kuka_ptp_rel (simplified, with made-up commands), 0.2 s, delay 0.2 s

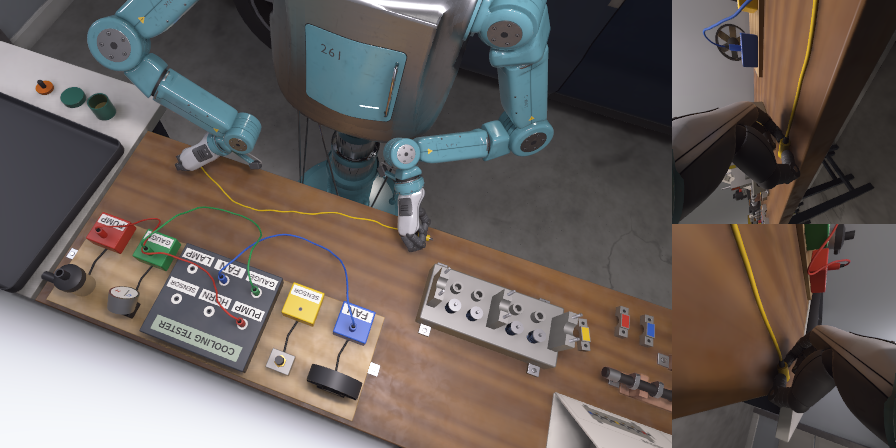R joints 67 41 -122 115 35 -111 114, 282 -352 2, -38 -55 -74, 82 -57 0, 5, tips 18 32 106, 18 61 108, 6 43 75. L joints -2 32 -54 122 -41 -101 40, 284 266 1, -1 67 -74, -100 -2 0, 6, tips 17 -32 106, 18 -62 108, 7 -44 74. Torso joints 366. Base. Camera 716 159 927, -38 -11 -92, -35 94 4

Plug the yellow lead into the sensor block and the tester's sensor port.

R: GRIP(0.1)
R: SET_thumb({thumb_x 0.3, thumb_y 3.6, thumb_z -2.6})
R: SET_index({index_x 0.1, index_y -2.1, index_z -3.5})
R: SET_middle({middle_x 0.0, middle_y 0.0, middle_z -3.1})
L: GRIP(2.6)
L: SET_thumb({thumb_x 1.0, thumb_y -0.5, thumb_z -1.9})
L: SET_index({index_x 1.0, index_y 0.2, index_z -1.7})
